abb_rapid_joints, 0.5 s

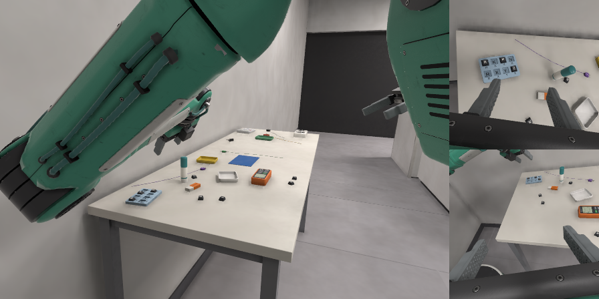R joints 40 24 -29 100 -89 81 -44, 581 -35 305, -5 87 -48, 100 4 -5, 110. L joints 11 49 -9 110 -164 85 80, 589 527 187, 51 45 -74, 81 -53 24, 67. Torso joints 742. Base. Camera -178 296 373, 97 8 -24, 9 -100 3
T_ROB_R: MoveAbsJ [39.7,23.6,-29.4,99.6,-89.1,80.7,-43.7], vmax, fine, tool0;
T_ROB_R: g_MoveTo 110.0;
T_ROB_L: MoveAbsJ [11.4,49.5,-9.4,109.8,-164.2,85.2,79.9], vmax, fine, tool0;
T_ROB_L: g_MoveTo 67.0;
Set_torso [742.0];
Set_base [0.0,0.0,0.0];

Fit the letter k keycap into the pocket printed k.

T_ROB_L: MoveAbsJ [31.2,46.6,-35.7,95.7,-163.6,99.4,102.1], vmax, fine, tool0;
T_ROB_L: g_MoveTo 54.0;
Set_base [-0.2,0.1,0.0];
